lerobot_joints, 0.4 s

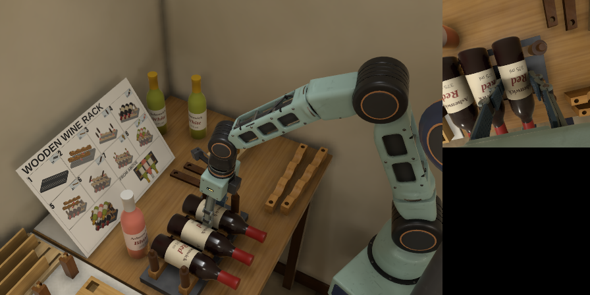R joints -34 20 -2 112 -1 42 12, 431 245 83, 10 4 -99, 35 -94 0, 57. Torso joints 307. Base. Camera -145 724 1070, 53 -47 -71, -65 -76 0
{"j1.pos": -34.0, "j2.pos": 20.1, "j3.pos": -2.2, "j4.pos": 111.5, "j5.pos": -0.6, "j6.pos": 42.4, "j7.pos": 12.0, "grip.pos": 41, "t1.pos": 307.4, "forward.pos": 0.0, "left.pos": 0.0, "turn_left.pos": 0.0}

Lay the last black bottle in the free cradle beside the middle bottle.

{"j1.pos": -34.2, "j2.pos": 20.2, "j3.pos": -2.2, "j4.pos": 111.8, "j5.pos": -0.7, "j6.pos": 41.9, "j7.pos": 12.3, "grip.pos": 33, "t1.pos": 307.5, "forward.pos": -0.1, "left.pos": 0.2, "turn_left.pos": 0.0}
